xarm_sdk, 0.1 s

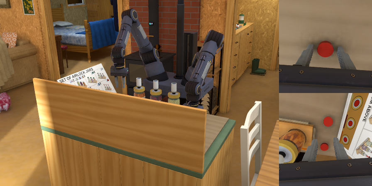R 437 -216 161, 0 1 -100, 26 -97 -1, 36. L 504 317 26, 0 1 -100, 0 -100 -1, 55. Base. Camera 1903 857 783, -79 -50 -35, -52 85 -3
right.set_servo_cartesian([437.0, -216.1, 160.7, -179.6, -0.2, 14.9])
right.set_gripper_position(276)
left.set_servo_cartesian([504.3, 317.2, 26.4, -179.6, 0.1, 0.1])
left.set_gripper_position(423)
base.move(0.0, 0.0, 0.0)

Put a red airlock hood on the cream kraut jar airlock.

right.set_servo_cartesian([436.9, -216.1, 160.7, -179.6, -0.2, 14.9])
left.set_servo_cartesian([504.2, 317.1, 23.5, -179.6, 0.0, 0.1])
left.set_gripper_position(114)
